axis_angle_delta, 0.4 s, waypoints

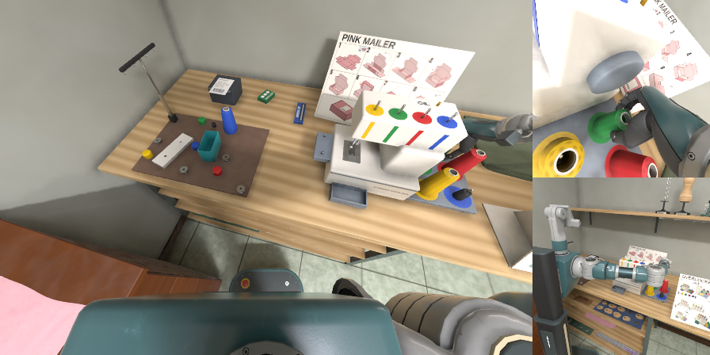R 486 -552 103, 1 0 -100, 94 33 1, 36, tips 14 19 124, 24 70 125, 6 71 125, -10 43 56, -22 42 51. Base. Head 0 59. Camera 120 -6 542, 52 0 -86, 0 -100 0

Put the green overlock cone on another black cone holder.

position: -0.1 0.0 0.1; rotation: 0.09 0.11 -0.99 0.6; gripper: 4.2; thumb: 0.0 -0.3 0.0; index: 0.0 0.3 0.0; middle: 0.0 0.3 0.0; ring: 0.0 0.0 0.0; little: 0.0 0.0 0.0
base: 0.0 0.0 0.0
